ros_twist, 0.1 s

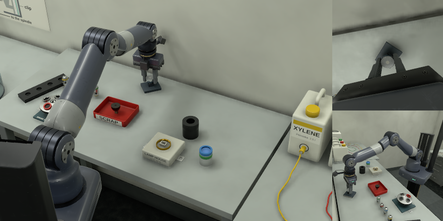R 693 -174 891, 6 -2 -100, -25 -97 0, 34. Base. Camera -1058 -537 2150, 77 13 -62, 15 -99 -3

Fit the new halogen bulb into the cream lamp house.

twist: {linear: {x: 0.001, y: 0.005, z: 0.059}, angular: {x: 0.00, y: 0.00, z: 0.00}}
gripper: {position: 0.029}
cmd_vel: {linear: {x: 0.000, y: 0.000}, angular: {z: 0.00}}
